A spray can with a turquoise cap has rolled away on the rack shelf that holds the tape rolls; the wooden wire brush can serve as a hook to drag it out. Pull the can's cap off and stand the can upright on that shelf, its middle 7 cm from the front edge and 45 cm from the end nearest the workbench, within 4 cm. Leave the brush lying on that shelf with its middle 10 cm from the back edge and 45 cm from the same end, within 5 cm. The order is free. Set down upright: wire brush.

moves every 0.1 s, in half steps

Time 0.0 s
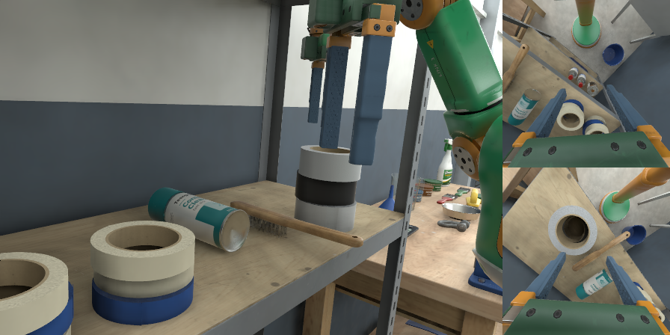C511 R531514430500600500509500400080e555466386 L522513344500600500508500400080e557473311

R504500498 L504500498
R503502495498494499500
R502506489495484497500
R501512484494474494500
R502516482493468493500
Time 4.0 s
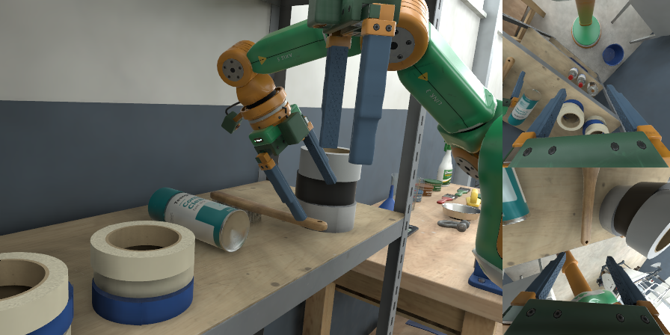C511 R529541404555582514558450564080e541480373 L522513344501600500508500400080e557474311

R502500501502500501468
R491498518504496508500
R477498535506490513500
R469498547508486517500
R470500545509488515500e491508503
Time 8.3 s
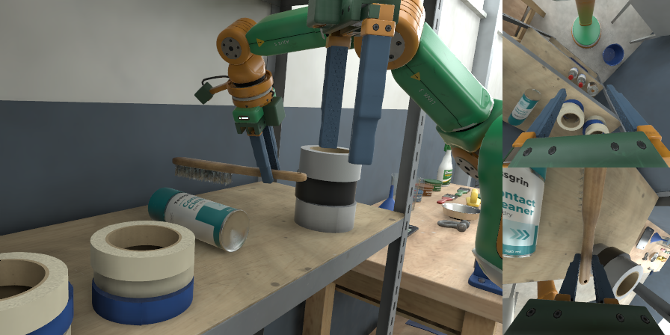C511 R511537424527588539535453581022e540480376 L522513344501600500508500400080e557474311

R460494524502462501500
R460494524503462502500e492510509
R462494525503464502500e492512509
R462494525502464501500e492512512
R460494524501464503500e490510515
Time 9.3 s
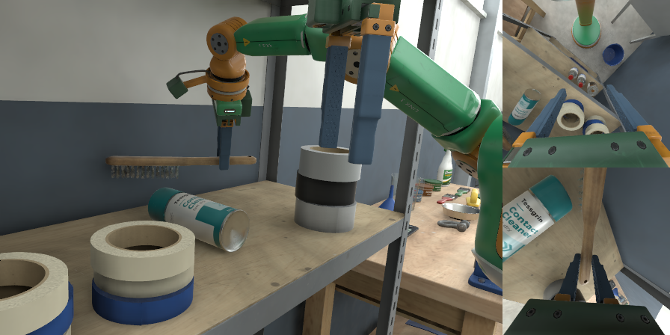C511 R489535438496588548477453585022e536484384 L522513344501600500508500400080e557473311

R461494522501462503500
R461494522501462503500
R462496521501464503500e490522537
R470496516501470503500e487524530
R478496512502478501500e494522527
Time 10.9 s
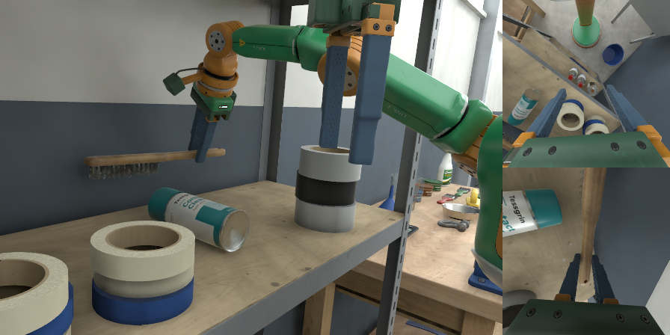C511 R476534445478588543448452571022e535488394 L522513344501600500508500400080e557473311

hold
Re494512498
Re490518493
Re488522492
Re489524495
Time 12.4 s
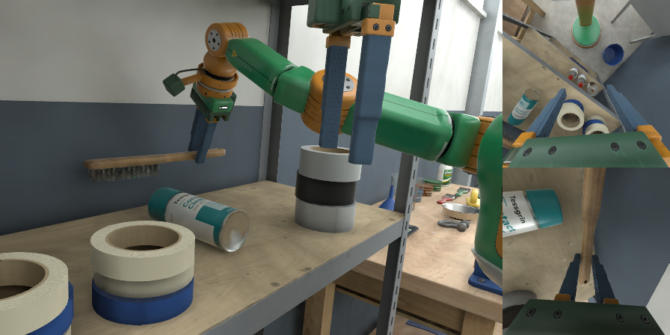C511 R476535445478588543448452571022e530502393 L522513344501600500508500400080e557473311

R508526491501500503500e491536485
R510536488
R518534483
R529524474500502500500
R539512466
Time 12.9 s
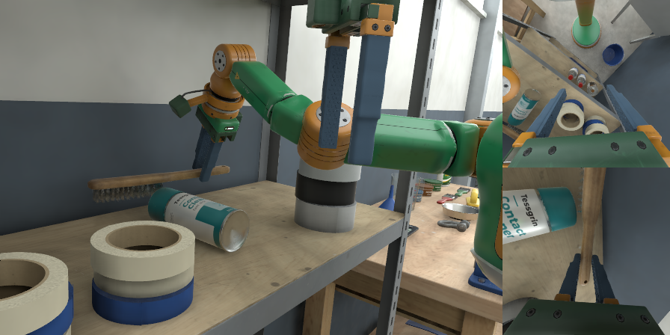C511 R480543441477587544449451570022e528512385 L522513344501600500508500400080e557473311

R546504463
R548500460
R548500460
R547500461498502499500e508524469
R546500463e510520471
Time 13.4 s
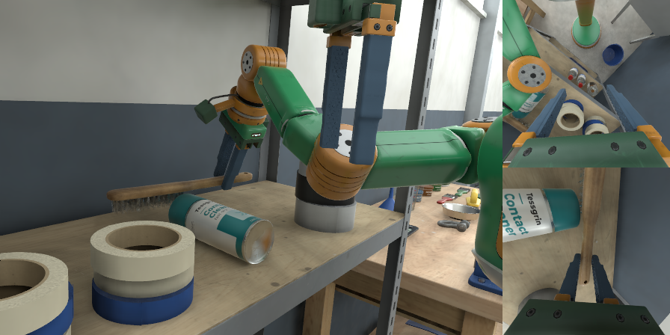C511 R491543432477587544449451570022e530519372 L522513344501600500508500400080e557473311

R542498465
R534498470
R523498479
R514498490
hold
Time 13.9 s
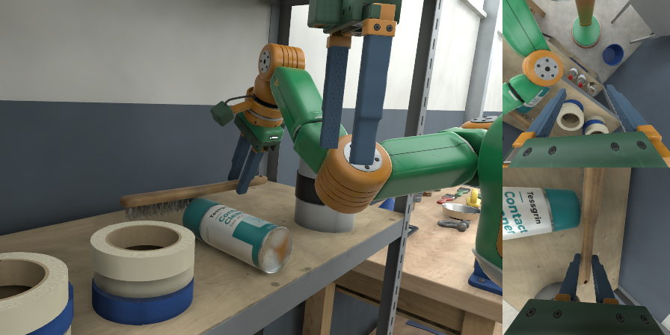C511 R497543427478587544449451571022e532522367 L522513343501600500508500400080e557473311

hold
R502498497
R492498504499504502500
R470500521497512501500
R450506536494518498500
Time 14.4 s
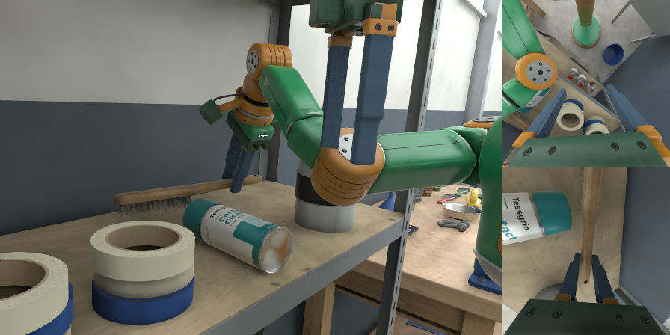C511 R493543430482588544453453575022e531520370 L522513343500600500508500400080e557473311

R437512545494522498500
R444518542494518501500
R465524525496510502500
R486528507498504503500
R499528497
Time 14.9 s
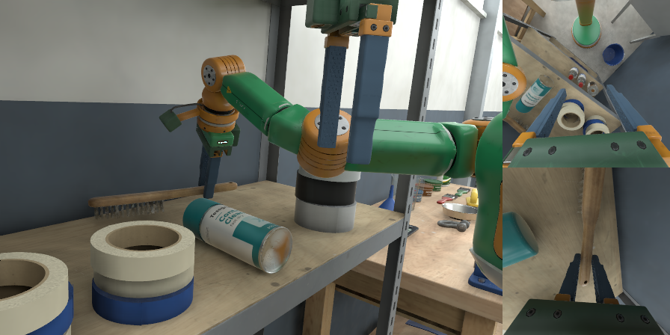C511 R483549438489590542461457582022e528515384 L522513344501600500508500400080e557473311

R503528495501500503500
R502524497
R503518499
hold
hold
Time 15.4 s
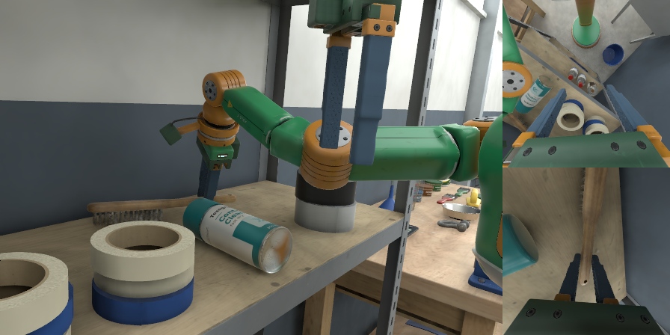C511 R483555437487590542462457582021e528519383 L522513344501600500508500400080e557473311

R505500496501500498500
hold
R505500496501500498540
R504500498500500500540
R504500498500500500540
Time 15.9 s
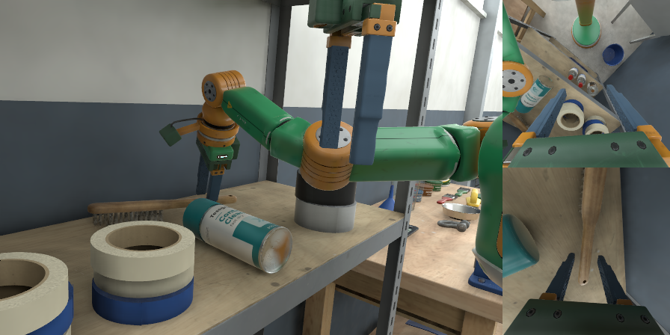C511 R483555437488590542462456581056e528519382 L522513344501600500508500400080e557473311

R504498498500500500535
hold
hold
R505492496
R506476492
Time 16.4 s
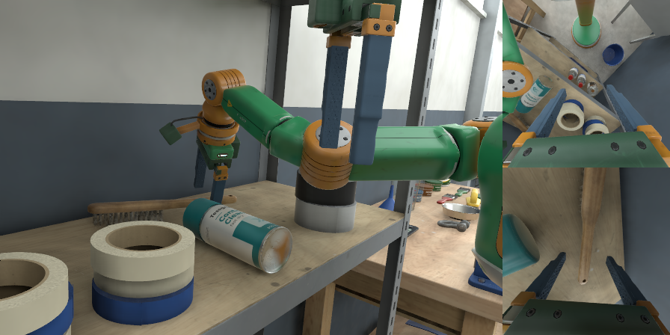C511 R483554437488590542462456581080e528518382 L522513344501600500508500400080e557473311

R509460487498502499500
R514450483497506498500
R525454476492514497500
R537466469486524496500
R545478465482530495500
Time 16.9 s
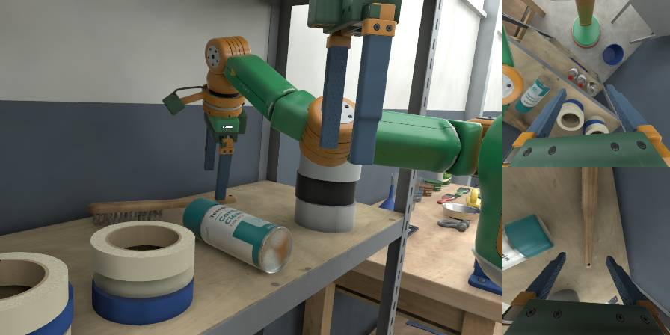C511 R488543431495593537471464589080e528511382 L522513344501600500508500400080e557473311

R548486464480534494500e503468499
R546492463480536494500e501464498
R541492463480534494500e504468501
R539494463480534494500e504468505
R535494461481534492500e504468508
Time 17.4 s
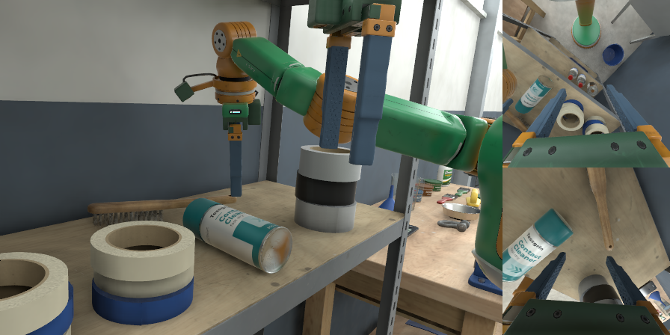C511 R497541424507598521496480598080e529503381 L522513344501600500508500400080e557474311

R529494459481536492500e504468512
R524496460481536492500e505472518
R518496462481534492500e505476522
R514496461482534491500e507480526
R510498459482534491500e507478529
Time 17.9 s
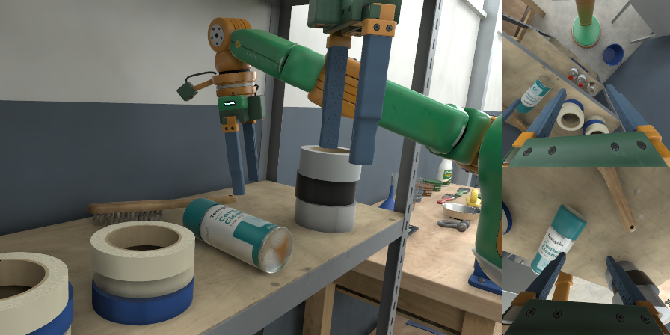C511 R502540413519598498529496596080e531496384 L522513344501600500508500400080e557473311

R506500458482534491500e510480533
R501500458484536492500e509482537
R499498458484536492500e510488540
R497498457483534493500e506496538
R495498456483534493500e504502534
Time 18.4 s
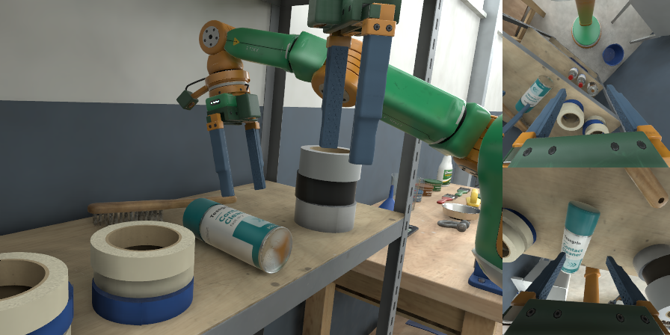C511 R501540402522595477557507582080e533492393 L522513344501600500508500400080e557473311

R498500460484532492500e504506527
R499500466487528494500e501504517
R501500477491518496500e502506508
R504500486496508499500
hold
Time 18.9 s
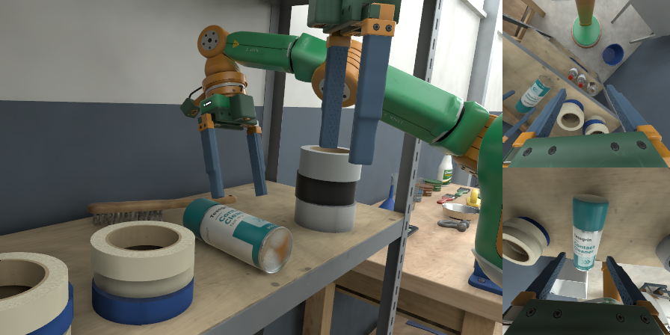C511 R499540397521591465571510570080e533492396 L522513344501600500508500400080e557473311

hold
R506500499500500500500
hold
hold
R505500496
hold
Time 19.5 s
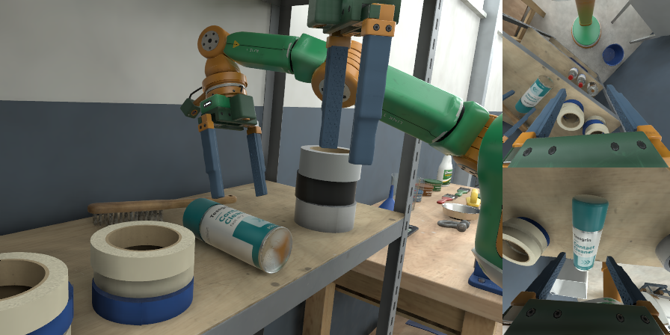C511 R499540397521591465571510570080e533492396 L522513344501600500508500400080e557473311

hold
R506512494
R504524493
R504534493
R503538492
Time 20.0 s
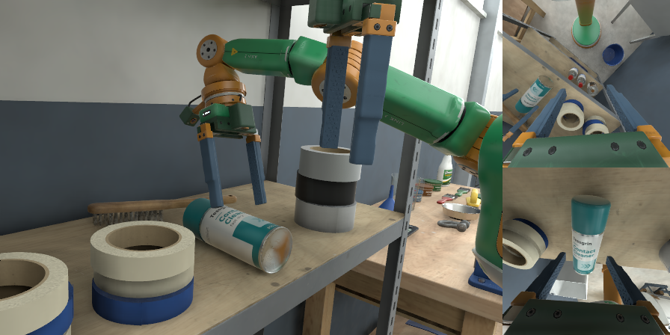C511 R499544396521591465571510570080e533492393 L522513344501600500508500400080e557473311

R503540492
R500540493
R500540493502502501500
R502538494
R504532493
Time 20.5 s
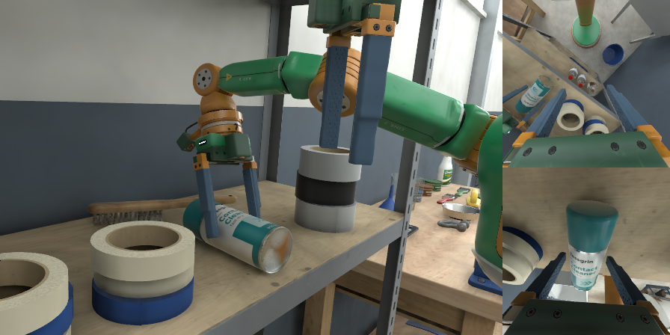C511 R499555395521591465572510569080e531495390 L522513344501600500508500400080e557473311

R503524495
R503514495
hold
hold
hold
R504498498
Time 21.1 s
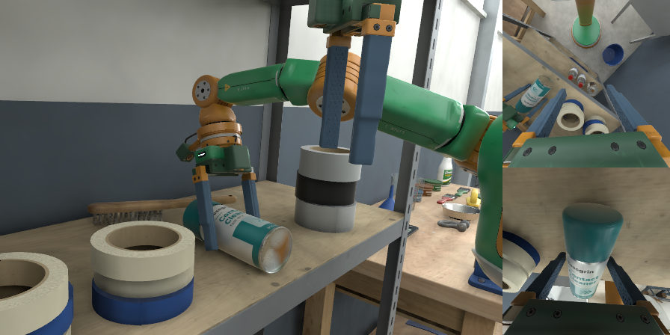C511 R499558394521591465572510569080e531497389 L522513344501600500508500400080e557473311

R504498498500500500460
R504498498500500500460
R504500498500500500460
R504500498501500503490
R504500498501500503490
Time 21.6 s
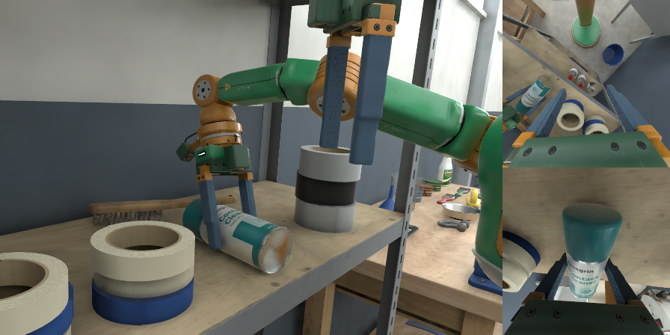C511 R498558395520591465572511569065e531497389 L522513344501600500508500400080e557473311

R504500498500500500490
hold
hold
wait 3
R505480496 L492502512510502507500
R505462496499498502500 L480504527521504512500
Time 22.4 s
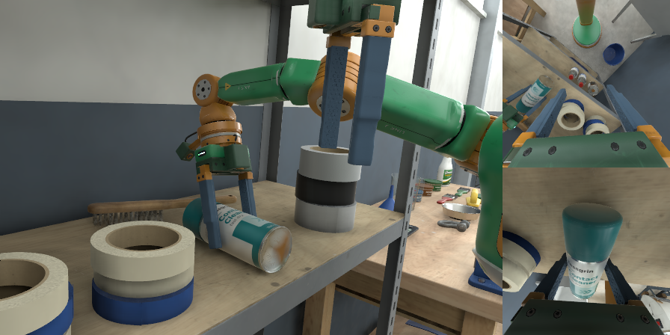C511 R498557395520591465572510569065e531496389 L521514345499600503508503400080e557473310

R509456494498488506500 L472506539528504516500
R513458492498476513500 L468506546532506516500
R514468490496470517500 L466504547536506519500
R512478489495468518500 L464504548536506521500
R512486489495468518500 L463504550536506521500
